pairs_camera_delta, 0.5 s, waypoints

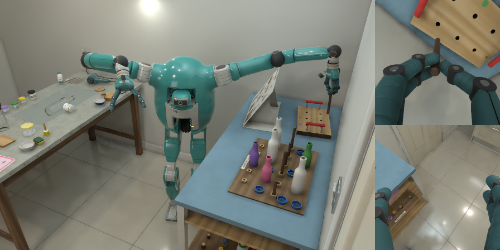R -277 -84 1485, 20 93 -30, -97 14 -21, 126, tips 0 -75 146, 12 74 147, -12 74 147. L 810 -188 1812, 14 85 50, -22 -47 86, 2, tips 0 10 145, 12 -6 146, -12 -12 146. Base. Camera 1037, -1 -86 -51

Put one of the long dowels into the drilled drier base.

R: position x=+0 y=+1 z=+0 thumb thumb_x=+0 thumb_y=+0 thumb_z=+0 index index_x=+0 index_y=+0 index_z=+0 middle middle_x=+0 middle_y=+0 middle_z=+0 | L: position x=-5 y=+20 z=+2 rotation rx=-0.2 ry=-6.8 rz=-4.2 grip=-2 thumb thumb_x=+0 thumb_y=-3 thumb_z=-1 index index_x=+0 index_y=+1 index_z=+0 middle middle_x=+0 middle_y=+6 middle_z=-2 | base forward=+0 left=+0 turn_left=+0.0
